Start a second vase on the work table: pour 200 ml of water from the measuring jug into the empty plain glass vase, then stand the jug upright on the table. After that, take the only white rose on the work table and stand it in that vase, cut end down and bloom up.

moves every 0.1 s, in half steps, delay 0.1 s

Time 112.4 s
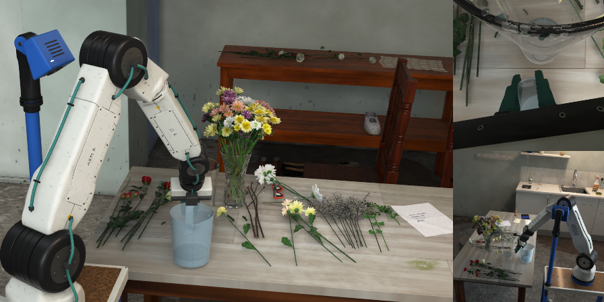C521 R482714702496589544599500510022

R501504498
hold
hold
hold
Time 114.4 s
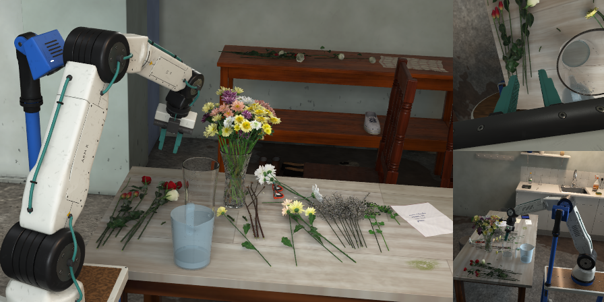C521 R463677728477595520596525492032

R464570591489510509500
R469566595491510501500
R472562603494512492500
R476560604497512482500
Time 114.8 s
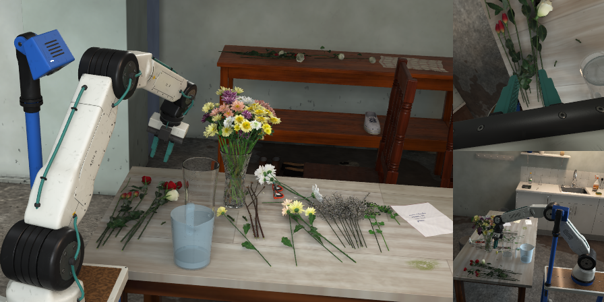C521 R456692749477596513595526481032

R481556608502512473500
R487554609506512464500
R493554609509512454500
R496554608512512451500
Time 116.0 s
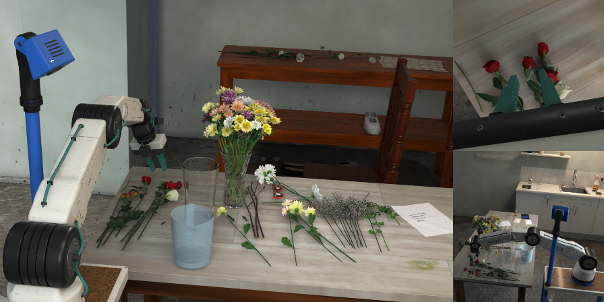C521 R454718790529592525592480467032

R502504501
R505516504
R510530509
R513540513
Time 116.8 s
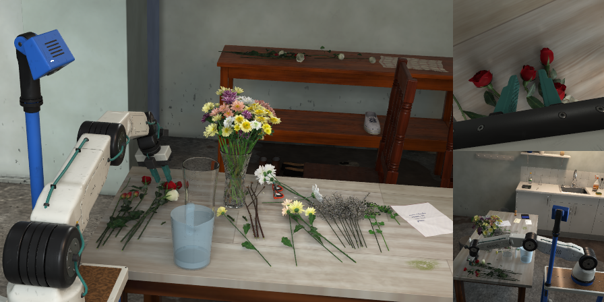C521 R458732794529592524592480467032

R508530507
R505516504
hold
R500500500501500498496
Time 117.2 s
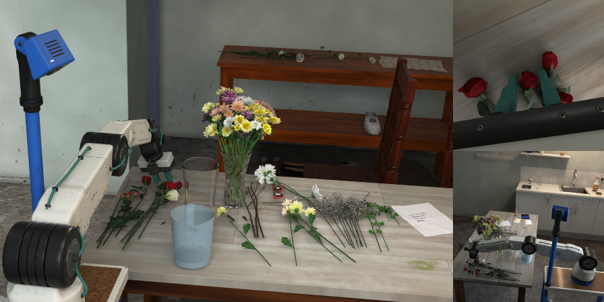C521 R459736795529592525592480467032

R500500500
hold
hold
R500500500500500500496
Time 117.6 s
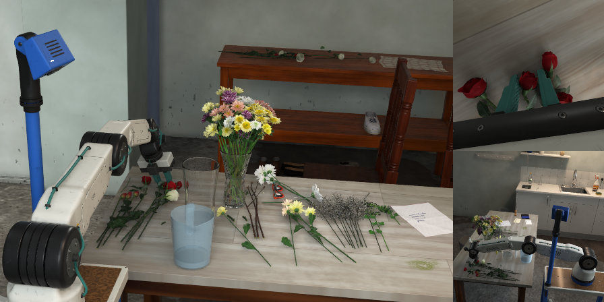C521 R459736795530592525592479467029

hold
R500500500500500500496
hold
R500500500500500500506
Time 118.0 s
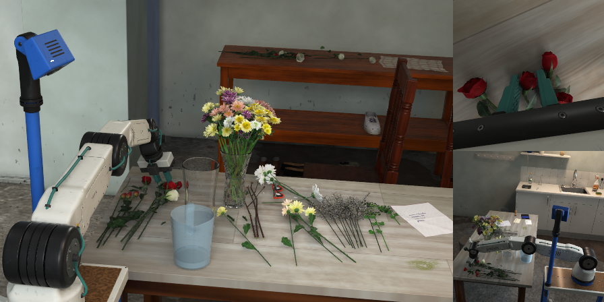C521 R459736795530592525592479467027

hold
R500500500500500500506
hold
R498498499500498500500
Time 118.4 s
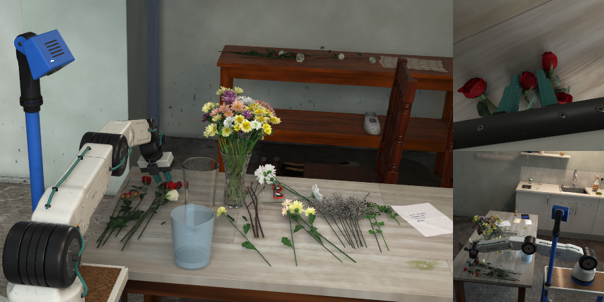C521 R459736795530592525592479467026

R496498499502494501500
hold
R501498498500498500500
R499494497496500501500
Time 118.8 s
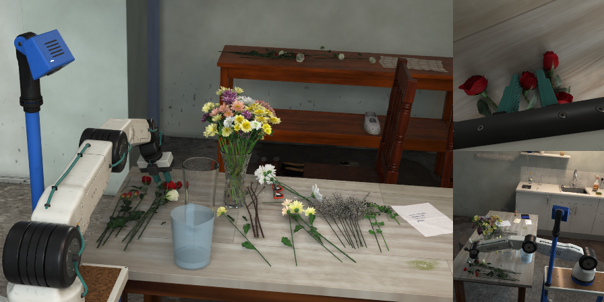C521 R459736795529592526593479470026

R495492496493500502500
R495496496
R496498499498500499500
R491498501498502493500
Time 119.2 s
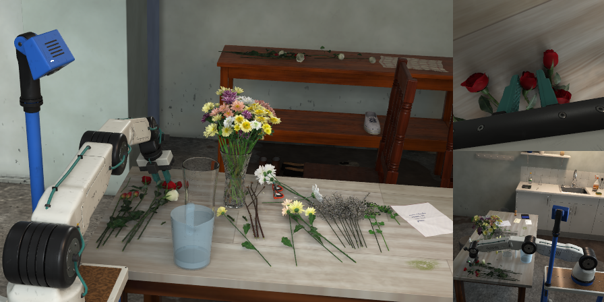C521 R458734795528593523593479470026

R482500504497504489500
R477502505502506486506
R482506504505504485500
R487504502
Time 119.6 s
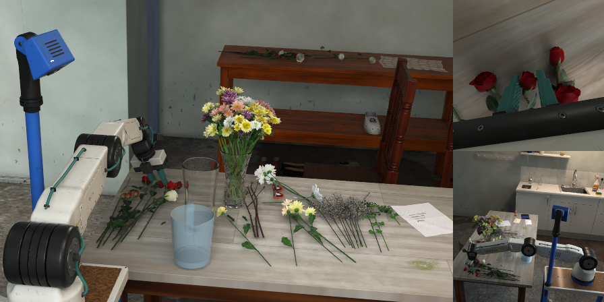C521 R454735795538590523590470467026

hold
hold
hold
hold
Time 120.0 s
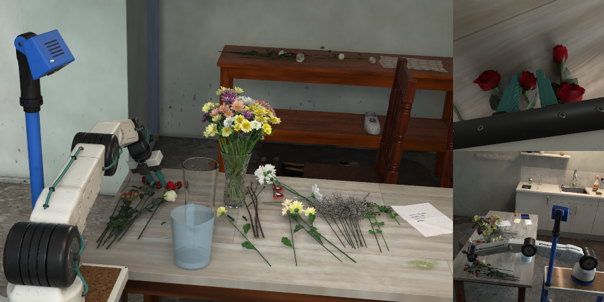C521 R454735795539589523589470467026

R500500500501500498510
R500500500501500498508
hold
hold
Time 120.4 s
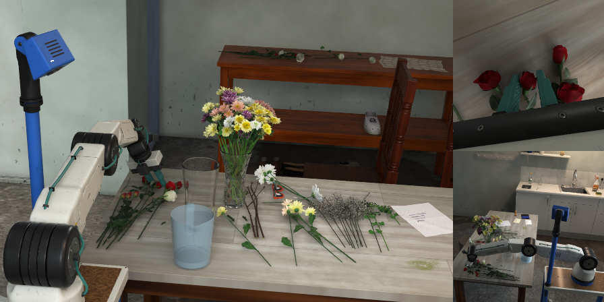C521 R454735795540589523589469467035

hold
hold
R495494496
R490478492
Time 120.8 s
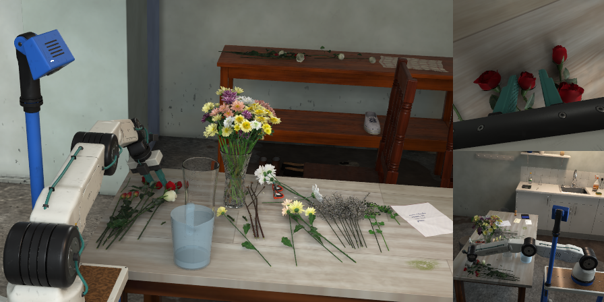C521 R453735795540589523589469467034

R483456488501502503500
R477442482
R480446479504508508509
R495468475507520517500
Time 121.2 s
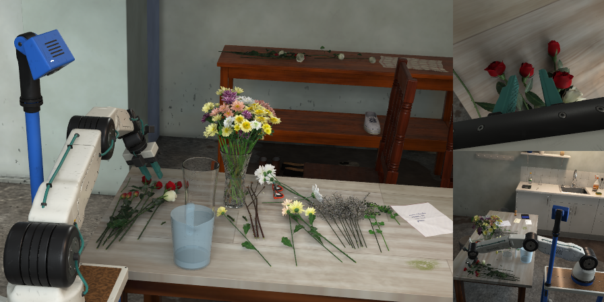C521 R449724792538589524589472464034

R513488468510532527500
R520496465514542534500
R526496460517548539500
R526494458516552541500
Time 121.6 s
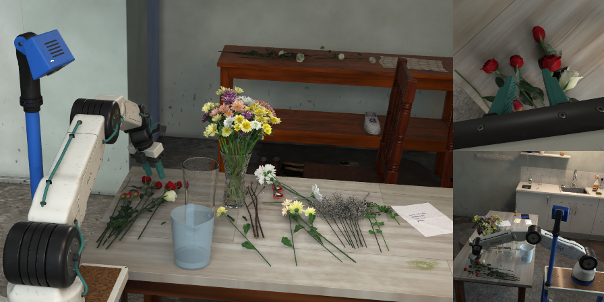C521 R453723784523594525577498437043

R527490456515554539500
R530488455515554539500
R528486454513556536500
R528484454511556535500
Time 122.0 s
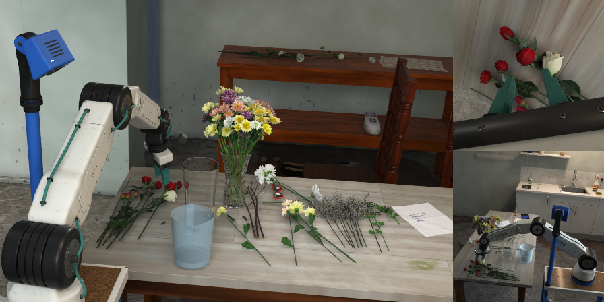C521 R459720774506595530541525412043

R527484456512554533500
R528484459509550530500
R522486465507542523500
R517490474505530516500
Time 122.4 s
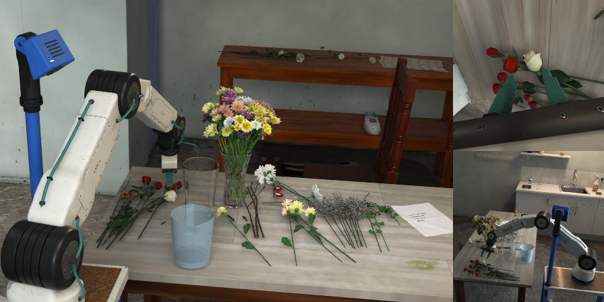C521 R465717766498593536499536407043

R509496486503516509500
R504498495
hold
hold
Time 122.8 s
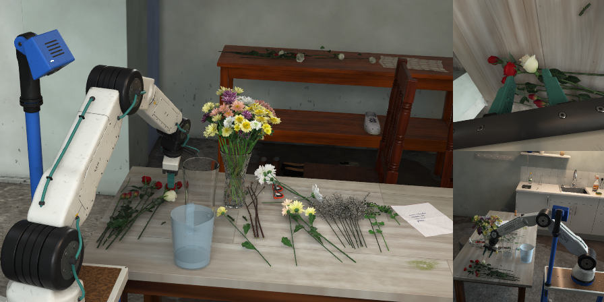C521 R466716764497592538491538408043

hold
R499502504500488494507
R499502510500474487500
R496504518497460482500
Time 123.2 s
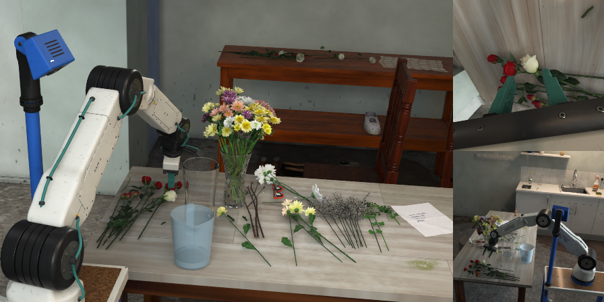C521 R466717765497593538502538407043

R496504524497446476500
R496504526499438472500
R494504525499434470500
R494504525497434470500
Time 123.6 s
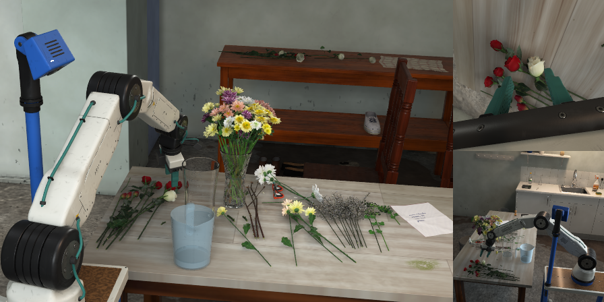C521 R465717770500594535549531419050

R496506526495434469500
R496506524495434471500
R496506524497436472500
R495504522496440473500
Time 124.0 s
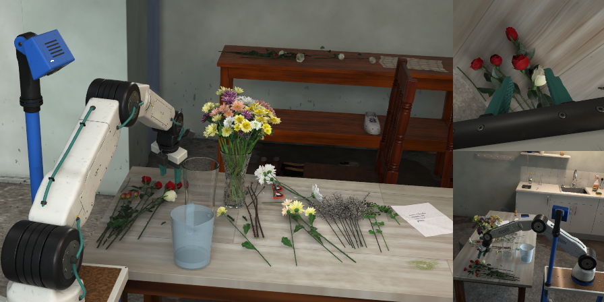C521 R464719775503594533584515448050

R496508520495448477500
R499524521497466484500
R502542520499482491500
R503548518
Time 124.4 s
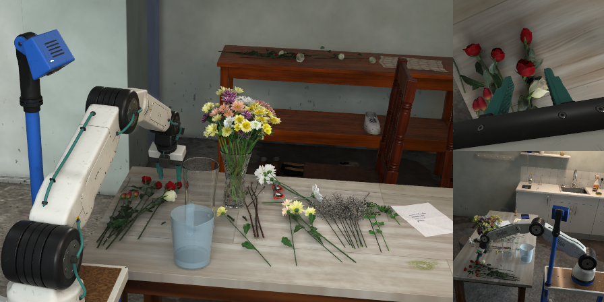C521 R464724780507595532598500479050

R503544516500498500500
R502540513
R503532511500500500496
R502516507
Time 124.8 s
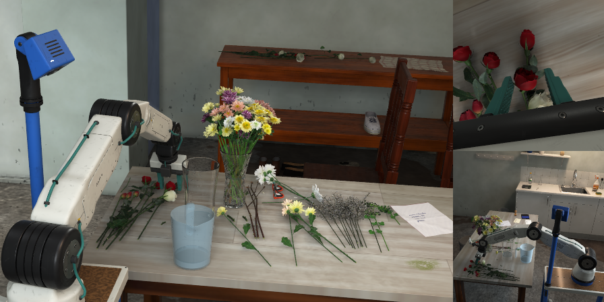C521 R464733783506595531598500481050

hold
R500498500
hold
hold
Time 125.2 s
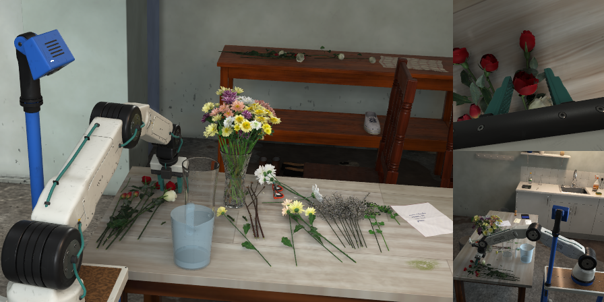C521 R464734784506595531598500480046

R500500500500500500496
hold
R500498500500500500496
hold
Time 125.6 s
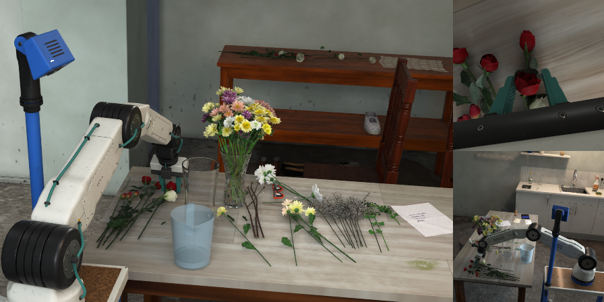C521 R464734784506595531598500480038

R500500500500500500496
hold
R500500500500500500496
hold
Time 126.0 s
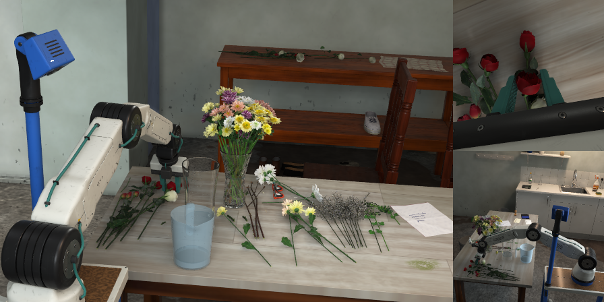C521 R464734784506595531598500480036

R501500498500500500506
hold
R500498500500500500506
hold
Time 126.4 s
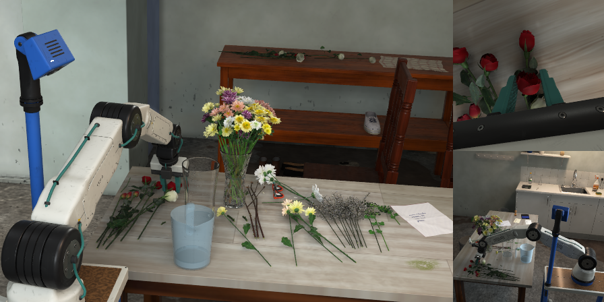C521 R464734784506595531598500480035

hold
R498498499495500503506
R498498499490498505500
hold
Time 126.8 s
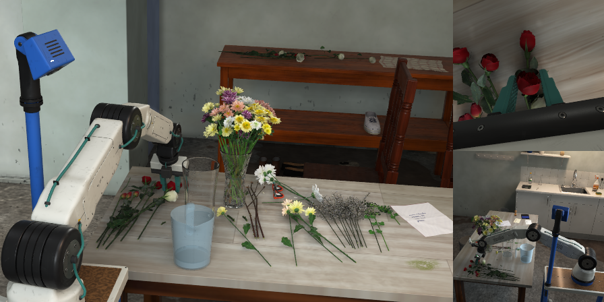C521 R464733784504596528598501481035

R501500498497498501500
R501498498500492500506
R500500500500486500500
R500500500500484500500
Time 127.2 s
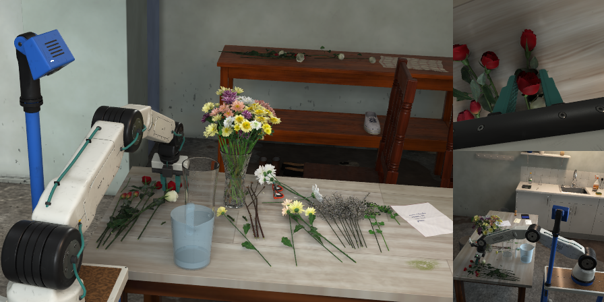C521 R464733783502596527599501487034

R500500500503486499500
R500500500505492497500
R500500500507498498500
R500500500507500498500
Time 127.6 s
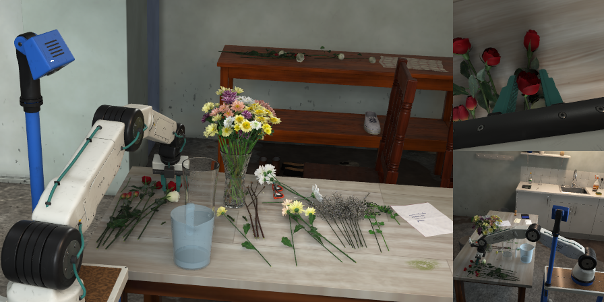C521 R464733784502595530600500493034

hold
R498500499503500499500
hold
hold
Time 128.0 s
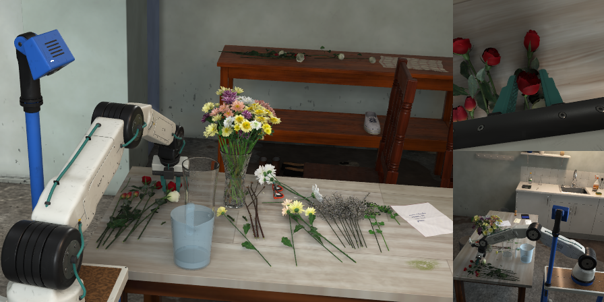C521 R464734784503594533600500493034

hold
R500500500
hold
R500500500497498501500
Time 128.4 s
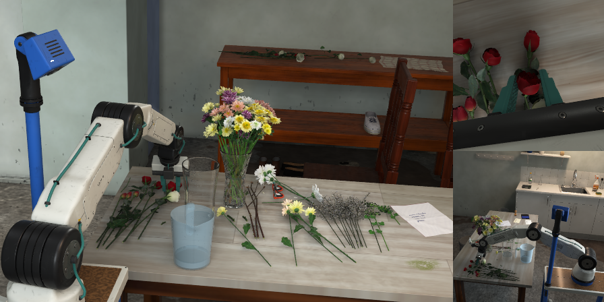C521 R464734784503595533600500493034

R500498500495498503500
R500498500495496503500
R500500500497494501500
R500502500503496499500
